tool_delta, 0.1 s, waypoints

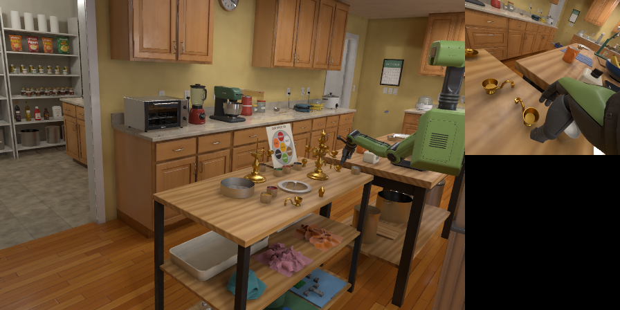R 737 566 2082, -20 97 10, 46 0 89, 58, tips 15 10 125, 24 83 126, 6 83 125, -10 40 66. Base. Camera 640, 1 26 97, 100 -5 0

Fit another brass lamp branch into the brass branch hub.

R512508531501500494499t500500500m500501500r500500500 B500500500
